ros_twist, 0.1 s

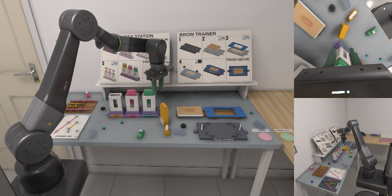R 492 -430 1038, 0 0 -100, -76 64 0, 38. Base. Camera -442 -462 1504, 87 8 -48, 7 -100 -5

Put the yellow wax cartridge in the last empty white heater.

twist: {linear: {x: -0.058, y: -0.058, z: -0.027}, angular: {x: 0.01, y: 0.00, z: -0.72}}
gripper: {position: 0.038}
cmd_vel: {linear: {x: 0.000, y: 0.000}, angular: {z: 0.00}}
